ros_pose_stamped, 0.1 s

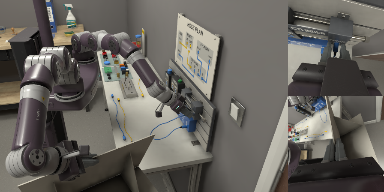R 224 -589 309, 49 61 -62, 36 -79 -49, 7. L 599 -173 187, 72 15 -68, 21 -98 1, 27. Base. Camera 367 -1121 847, 2 86 -51, 100 -2 0
right_pose: {position: {x: 0.2239, y: -0.5886, z: 0.3090}, orientation: {x: -0.895, y: -0.098, z: -0.306, w: 0.308}}
right_gripper: {position: 0.0070}
left_pose: {position: {x: 0.5992, y: -0.1732, z: 0.1873}, orientation: {x: -0.912, y: -0.097, z: -0.397, w: 0.039}}
left_gripper: {position: 0.0267}
base: {forward: 0.0000, left: 0.0000, turn_left: 0.000}

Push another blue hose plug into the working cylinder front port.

right_pose: {position: {x: 0.2239, y: -0.5884, z: 0.3097}, orientation: {x: -0.895, y: -0.097, z: -0.306, w: 0.310}}
right_gripper: {position: 0.0004}
left_pose: {position: {x: 0.5896, y: -0.1752, z: 0.1960}, orientation: {x: -0.912, y: -0.098, z: -0.396, w: 0.040}}
base: {forward: 0.0001, left: 0.0000, turn_left: 0.000}
